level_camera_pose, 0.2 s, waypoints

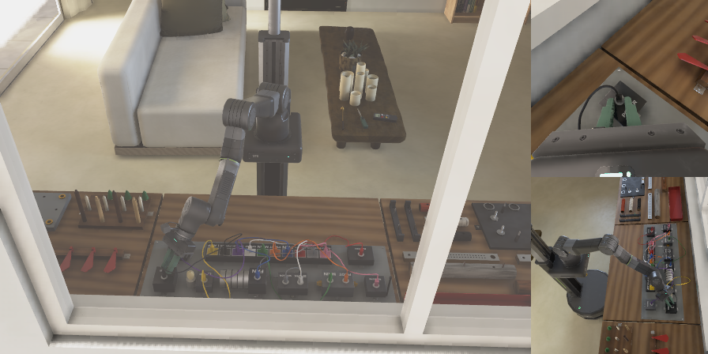R -325 1338 1179, -45 79 -43, -69 0 72, 19. Base. Camera 1422, 0 63 78, 100 0 0
R419835545455579457431500572019 B500500500

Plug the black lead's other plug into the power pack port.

R422826547457580459431500572019
